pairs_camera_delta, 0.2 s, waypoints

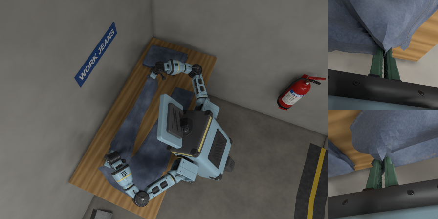R -111 -284 1884, -37 22 90, -43 82 -38, 7. L -405 362 1577, -39 26 88, -37 83 -41, 5. Base. Camera 2562, 0 -43 -90

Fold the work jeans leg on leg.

R: position x=+7 y=-1 z=-3 rotation rx=+0.1 ry=+0.2 rz=+0.1 grip=+1 | L: position x=+4 y=+3 z=-4 rotation rx=-0.3 ry=-0.1 rz=-0.1 grip=-5 | base forward=+0 left=-1 turn_left=+0.0
